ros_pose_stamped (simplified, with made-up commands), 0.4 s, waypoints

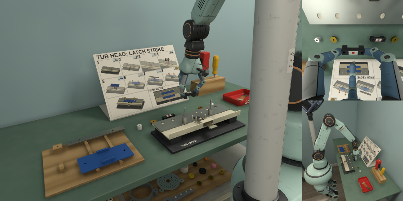R 430 -25 112, 16 0 -99, 50 86 8, 53, tips 0 -37 147, 33 21 147, -23 13 144. Base. Camera -234 500 422, 82 -43 -39, -48 -88 -4
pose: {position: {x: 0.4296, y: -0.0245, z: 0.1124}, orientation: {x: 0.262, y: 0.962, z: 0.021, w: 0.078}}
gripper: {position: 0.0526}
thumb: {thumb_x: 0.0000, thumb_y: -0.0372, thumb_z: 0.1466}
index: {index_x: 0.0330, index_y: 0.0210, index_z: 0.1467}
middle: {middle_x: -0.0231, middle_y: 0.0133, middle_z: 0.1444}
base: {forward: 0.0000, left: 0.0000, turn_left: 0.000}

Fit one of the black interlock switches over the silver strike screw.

pose: {position: {x: 0.3494, y: 0.0117, z: 0.1362}, orientation: {x: 0.268, y: 0.960, z: 0.020, w: 0.077}}
gripper: {position: 0.0359}
thumb: {thumb_x: 0.0000, thumb_y: -0.0280, thumb_z: 0.1448}
index: {index_x: 0.0252, index_y: 0.0093, index_z: 0.1440}
middle: {middle_x: -0.0233, middle_y: 0.0137, middle_z: 0.1442}
base: {forward: -0.0007, left: 0.0006, turn_left: 0.000}
